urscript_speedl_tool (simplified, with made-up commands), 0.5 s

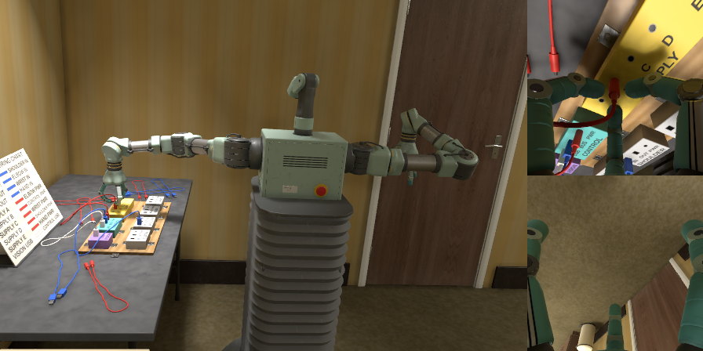R 606 445 1685, 0 100 0, -9 0 100, 142, tips 0 -82 147, 71 41 147, -71 41 147. L -583 647 1688, 0 100 0, 41 0 91, 25, tips 0 20 132, 18 -11 132, -18 -11 132. Base. Camera 719, 2 27 96, 100 -7 0

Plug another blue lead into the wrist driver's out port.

right: speedl(in_tool([0.000, 0.000, 0.000, 0.00, 0.00, 0.00]), a=5)
right: rq_move(0)
right: set_thumb([0.000, 0.000, 0.000])
right: set_index([0.000, 0.000, 0.000])
right: set_middle([0.000, 0.000, 0.000])
left: speedl(in_tool([0.000, -0.001, -0.093, 0.00, 0.00, 0.00]), a=5)
left: rq_move(154)
left: set_thumb([0.000, 0.033, 0.013])
left: set_index([0.032, -0.019, 0.017])
left: set_middle([-0.031, -0.018, 0.018])
set_base([0.000, 0.000, 0.000])
